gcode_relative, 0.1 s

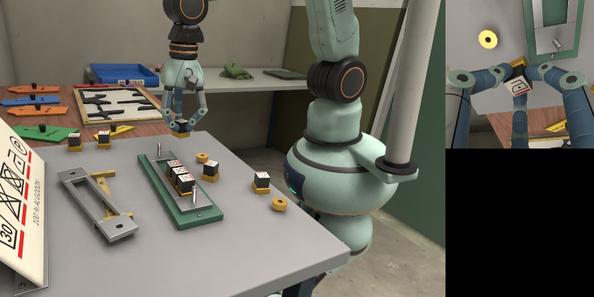R 393 103 87, 0 0 -100, 92 -39 0, 20, tips 0 -18 146, 13 8 145, -18 11 146. Base. Camera 443 774 323, -20 -90 -39, -98 19 8

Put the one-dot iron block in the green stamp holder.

G91 G1 X2.3 Y8.5 Z-0.1 A0.0 B0.3 C-9.7 S5.1
